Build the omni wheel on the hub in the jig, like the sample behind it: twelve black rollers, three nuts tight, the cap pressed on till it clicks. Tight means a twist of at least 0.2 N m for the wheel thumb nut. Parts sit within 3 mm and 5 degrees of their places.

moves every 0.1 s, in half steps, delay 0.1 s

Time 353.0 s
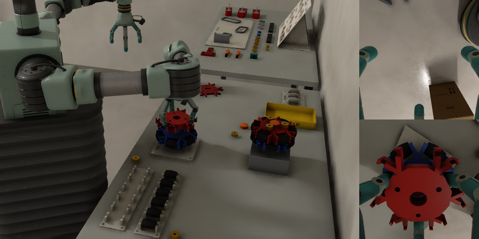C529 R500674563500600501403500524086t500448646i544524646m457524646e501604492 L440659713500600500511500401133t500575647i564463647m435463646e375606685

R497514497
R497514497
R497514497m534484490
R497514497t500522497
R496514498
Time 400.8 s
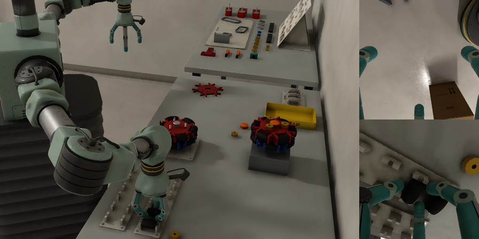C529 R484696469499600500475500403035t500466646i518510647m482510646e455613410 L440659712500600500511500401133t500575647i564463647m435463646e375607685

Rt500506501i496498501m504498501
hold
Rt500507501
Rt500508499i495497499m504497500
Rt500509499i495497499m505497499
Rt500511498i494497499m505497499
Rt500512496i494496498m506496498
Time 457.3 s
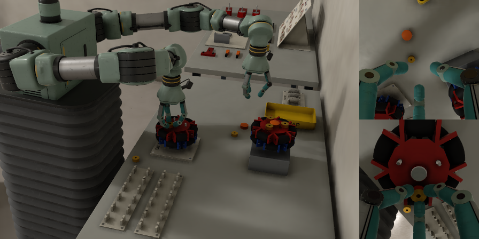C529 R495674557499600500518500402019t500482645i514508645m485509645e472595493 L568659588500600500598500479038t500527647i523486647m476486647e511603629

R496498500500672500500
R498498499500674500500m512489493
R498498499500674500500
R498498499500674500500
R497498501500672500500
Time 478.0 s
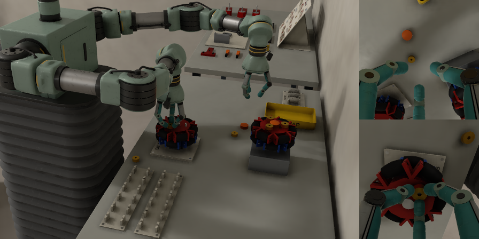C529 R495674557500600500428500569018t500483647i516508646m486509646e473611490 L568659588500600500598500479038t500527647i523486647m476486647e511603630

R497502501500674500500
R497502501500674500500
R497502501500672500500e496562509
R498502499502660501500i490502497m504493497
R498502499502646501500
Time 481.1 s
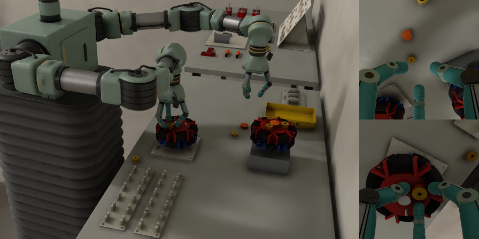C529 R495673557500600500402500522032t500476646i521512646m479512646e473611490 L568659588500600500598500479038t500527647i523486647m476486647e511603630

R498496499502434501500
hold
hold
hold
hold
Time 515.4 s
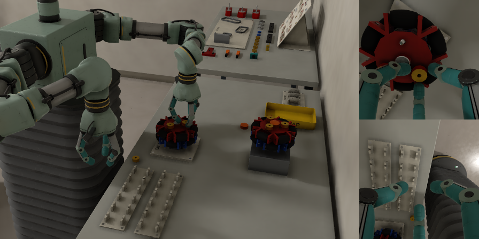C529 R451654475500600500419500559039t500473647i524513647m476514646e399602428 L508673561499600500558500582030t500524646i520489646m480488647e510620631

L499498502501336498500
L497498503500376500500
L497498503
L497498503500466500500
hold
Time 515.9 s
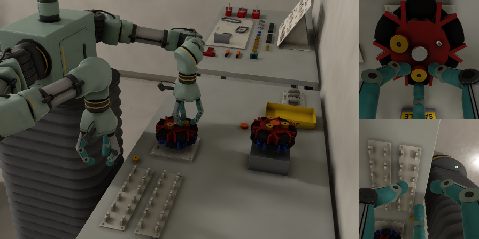C529 R451654475500600500419500559039t500473647i524513647m476514646e399602428 L508674561500600500468500595030t500524646i520489646m480488647e509628630

L499498502
hold
L499498502500502500500t500497500i497501500m504502500
L499500502500514500500t500489500i491505500m510506500
L498502504500530500500i491505501
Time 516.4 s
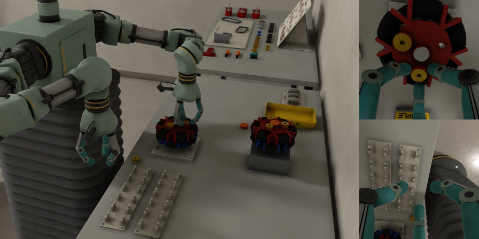C529 R451654475500600500419500559039t500473647i524513647m476514646e399602428 L508673561500600500463500593027t500522646i519489646m482489647e509628630

L498504504500558500500t500499499i497502499m504502498
L498506504500586500500t500496496i493505494m509505493e502488501
L498506504500618500500t500491493i487509490m515508489
L498504504500642500500t500490495
L498502504500660500500i488508493m514507492
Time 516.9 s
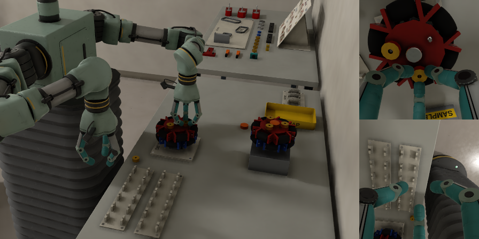C529 R451654475500600500419500559039t500473647i524513647m476514646e399602428 L508674561500600500509500600019t500517645i514491645m485492645e510626630

L498500504500668500500t500491496m514507493
L498500504500670500500
L498500504499672502500
L498500504499672502500
L498500504500672500500
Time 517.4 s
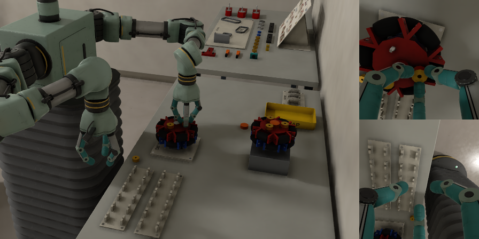C529 R451654475500600500419500559039t500473647i524513647m476514646e399602428 L508674561500600500592500540018t500517645i514491645m485492645e511617631

L498500504500672500500i489509493
L498500504500672500500
L499500502500672500500
L497500501500672500500
L497500501499672502500
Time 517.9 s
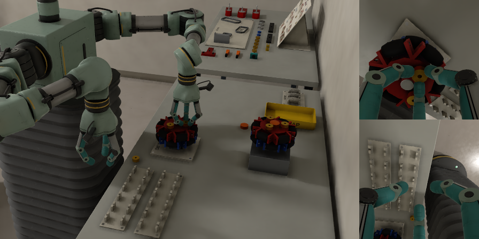C529 R451654475500600500419500559039t500473647i524513647m476514646e399602428 L508674561500600501576500436018t500518645i514491645m485492645e511608631

L497500501499672502500
L499500502499672502500
L497500501500674500500
L497498503498674499500
L497498503498674499500
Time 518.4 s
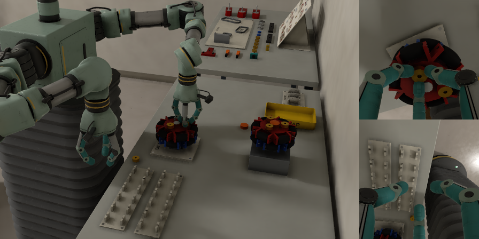C529 R451654475500600500419500559039t500473647i524513647m476514646e399602428 L508674561500600500476500403018t500518645i515492645m485491645e510601630

L497498503500672500500m512507494
L497500503500672500500
L497500503500672500500
L497500503500672500500
L497498503500672500500
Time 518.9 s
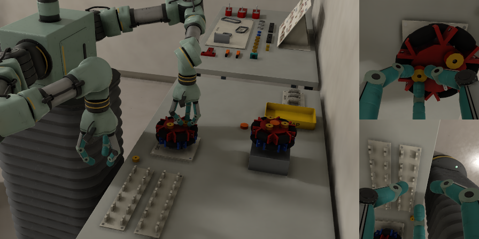C529 R451654475500600500419500559039t500473647i524513647m476514646e399602428 L508674561500600500402500478019t500517645i515491645m485491645e510594628

L497500503500672500500
L497498503500672500500
L497500503500664500500
L497498503500624500500
L497500503500576500500
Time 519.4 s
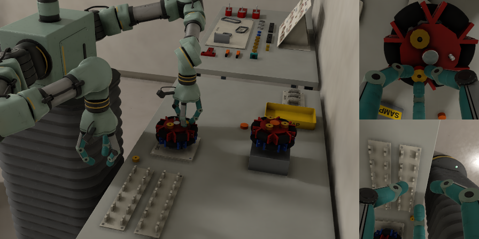C529 R451654475500600500419500559039t500473647i524513647m476514646e399602428 L508674561500600499436501576019t500517645i515491645m485491645e509589627

hold
hold
hold
Li489510493m513508493
L498498504502498501500t500493497i492508495m510506495
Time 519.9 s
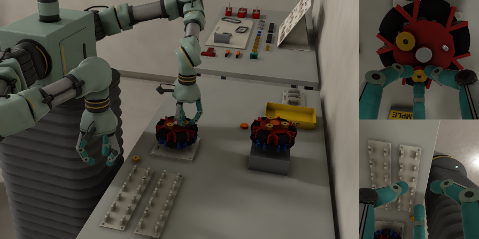C529 R451654475500600500419500559039t500473647i524513647m476514646e399602428 L508674561500600499455500589019t500517645i515491645m485491645e508588626

L498496504502486501500t500498499i497503499m503502499
L498494504500470500500t500501500i500499500m499500500
L497492503500440500500t500502500i502499500m498499500
L497492503500414500500t500502500
L498492504500382500500
L499494502500358500500
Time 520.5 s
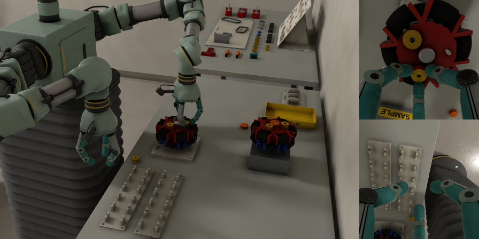C529 R451654475500600500419500559039t500473647i524513647m476514646e399602428 L508674561500600500436500577023t500519645i517490645m483489646e509589626

L499496502500340500500m499499500
L499498502500332500500t500502501i502499501m498499501
L499498502500328500500
L498498504501328498500t500502501i502499501m498499500
L498498504501328498500t500502501i502499501
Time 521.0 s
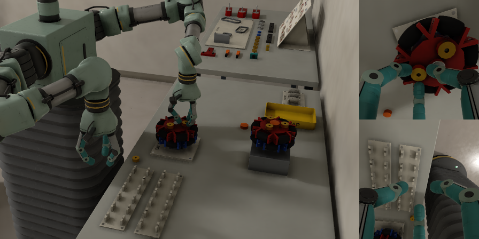C529 R451654475500600500419500559039t500473647i524513647m476514646e399602428 L508673561500600500401500490027t500521646i518490646m481489646e509592628

L497498503501328498500m499499500
L497498503500328500500
L499498502498328499500
L499498502498328499500e505544509
L499498502501328498500
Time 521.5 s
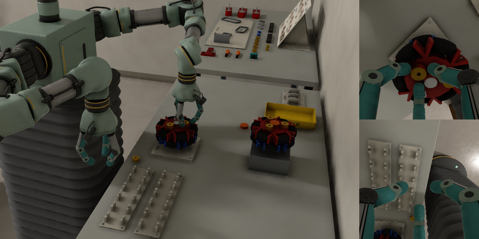C529 R451654475500600500419500559039t500473647i524513647m476514646e399602428 L508673561500600500465500406030t500523647i520489647m480488646e510598629

L498498504500328500500
L499498502500328500500
L499498502500328500500
L497498501500328500500
L497498501500328500500
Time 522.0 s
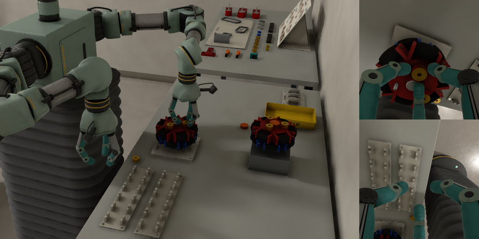C529 R451654475500600500419500559039t500473647i524513647m476514646e399602428 L508673561500600500568500427030t500523647i520489647m480488646e511606631

L498498504500328500500
L498498504500328500500
L498498504500326500500
L499498502500326500500
L499498502500328500500
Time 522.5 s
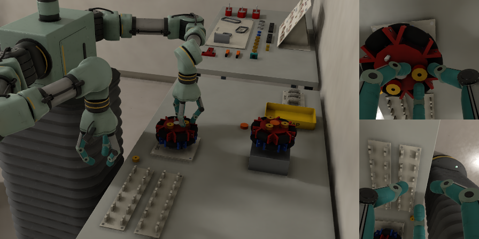C529 R451654475500600500419500559039t500473647i524513647m476514646e399602428 L508673561500600500596500529030t500523647i520489647m480488646e511614631

L497498501500328500500
L497498503500328500500
L497498503500328500500
L498498504500336500500
L499498502500378500500
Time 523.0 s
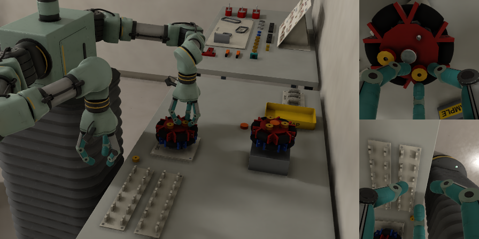C529 R451654475500600500419500559039t500473647i524513647m476514646e399602428 L508673561500600500517500599030t500523647i520489647m480488646e510623631

L499498502500426500500
L499498502500466500500
hold
hold
hold
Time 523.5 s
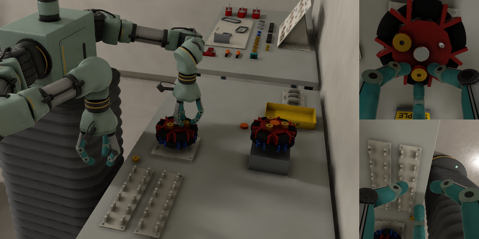C529 R451654475500600500419500559039t500473647i524513647m476514646e399602428 L508674561500600500463500593030t500523647i520489647m480488646e509627630

L498500504500514500500t500496500i496502500m503502500
L498502504500530500500t500489500i490505500m510506500
L498504504500560500500t500496499i496502499m504503499
L499504502500586500500t500498500i499500500m502501500
L499504502500618500500t500495498i494504497m506503497
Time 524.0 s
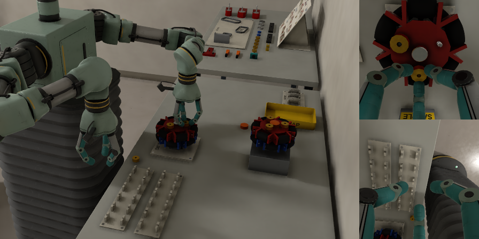C529 R451654475500600500419500559039t500473647i524513647m476514646e399601428 L508674561500600500474500597021t500518647i516490647m484491647e509626630

L499504502500642500500t500490496i488508494m512506494
L499500502500660500500t500489496i488508494m513506494
L497500501500668500500t500489495i488508494m514506494
L497500501500670500500t500488495i487509493m515507493
L497500503499672502500t500487493i487511492m517507491
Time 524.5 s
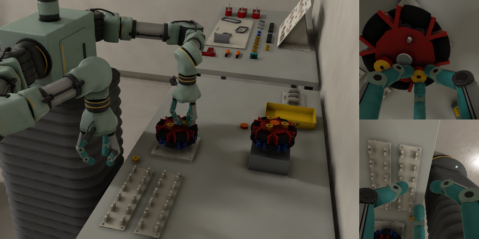C529 R451654475500600500419500559039t500473647i524513647m476514646e399601428 L508674561500600500558500582019t500517647i514490646m484492646e510619631

L497500503499672502500t500486493i486512492m518507491
L497500503499672502500m518506491
L497498503500672500500
L497498503500672500500
L497498503500672500500
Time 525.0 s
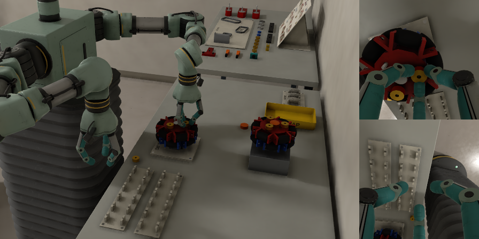C529 R451654475500600500419500559039t500473647i524513647m476514646e399602428 L508675561500600500599500485018t500517646i515492646m485491646e511610631

L497498503500672500500i484508491m517508491
L497498503500672500500
L496498505500672500500e498470495
L496500505500672500500
L496500505500674500500
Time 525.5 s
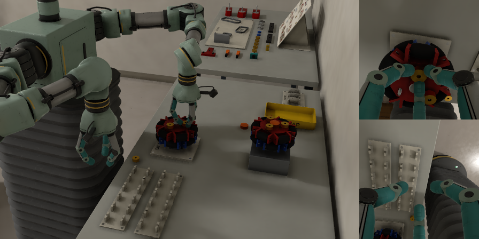C529 R451654475500600500419500559039t500473647i524513647m476514646e399602428 L508674561500600500531500405018t500517646i515492647m485492646e511602630

L498500506500674500500
L498498504500674500500i483509491m515508492
L498498504500672500500
L498498504500672500500
L498498504500672500500
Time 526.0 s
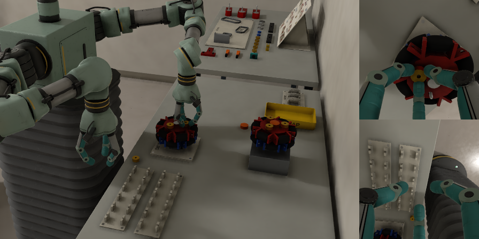C529 R451654475500600500419500559039t500473647i524513647m476514646e399602428 L508675561501600500428500430018t500517646i515492647m485491646e510596629

L498498504500672500500
L498498504500672500500
L498498504500672500500
L500500504500672500500
L500500504500664500500i485509491m518509491
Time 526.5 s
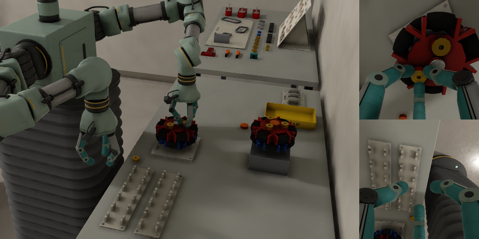C529 R451654475500600500419500559039t500473647i524513647m476514646e399602428 L507674561500600500406500533018t500515646i514492647m484491647e509591627

L500500504500624500500
L501498503500576500500m518510490
hold
hold
L499498502i483508490
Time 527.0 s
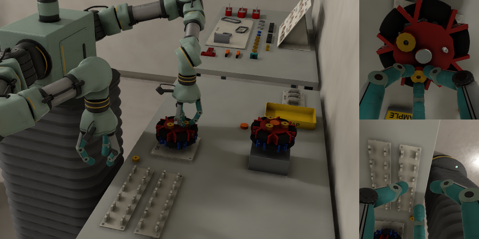C529 R451654475500600500419500559039t500473647i524513647m476514646e399602428 L508675561500600500453500588018t500516646i514492647m484490647e508588626

hold
L499498502500498500500t500491496i487506493m513508493
L499496502500486500500t500497499i496502498m505503498
L499494502500470500500t500501500i501500500m499500500
L499492502500442500500t500502500i502499500m498499500
L499490502500416500500t500503500i502498500m497498500
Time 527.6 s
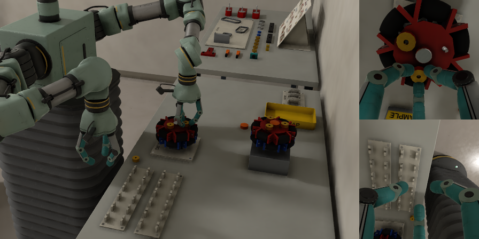C529 R451654475500600500419500559039t500473647i524513647m476514646e399602428 L508674561499600500450500587020t500517647i516492647m484490647e508588626

L498492504500386500500t500503500i502497500m496498500
L498494504500362500500t500504500i503497500m497499500
L497496503500346500500
L497498503500340500500t500502500
L498498504501336498500t500501500
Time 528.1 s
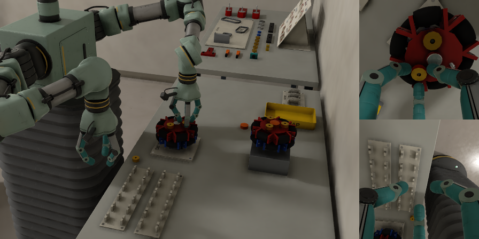C529 R451654475500600500419500559039t500473647i524513647m476514646e399602428 L508673561499600500406500534030t500522647i520489647m480488647e509590627

L498498504501336498500
L499498502501336498500
L497498501500336500500
L497498501500336500500
L498498504500336500500
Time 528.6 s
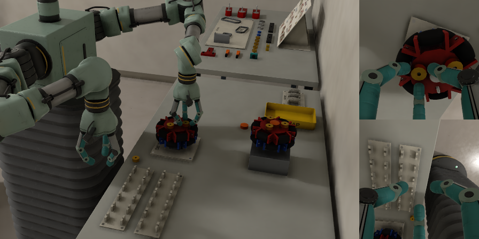C529 R451654475500600500419500559039t500473647i524513647m476514646e399602428 L508673561500600500424500435031t500523647i521488647m480488647e510595628

L498498504500336500500
L498498504500336500500
L499498502501336498500
L499498502501334498500
L499498502501334498500
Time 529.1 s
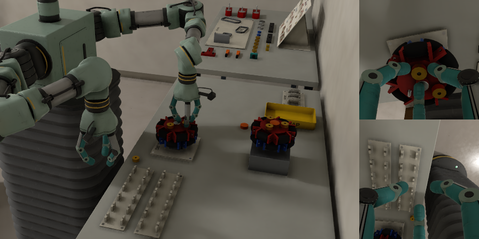C529 R451654475500600500419500559039t500473647i524513647m476514646e399602428 L508674561500600500519500402031t500523647i521488647m480488647e510601630

L498498504500342500500
L497498503500382500500
hold
hold
hold
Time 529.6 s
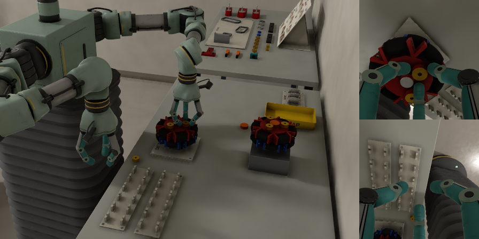C529 R451654475500600500419500559039t500473647i524513647m476514646e399602428 L508673561500600500589500454031t500523647i521488647m480488647e511606631

hold
hold
L499500502498512499500t500496500i495502500m504502500
L499502502498530499500t500489500i490506500m510506500
L499504502500558500500t500496499i494503498m505503498
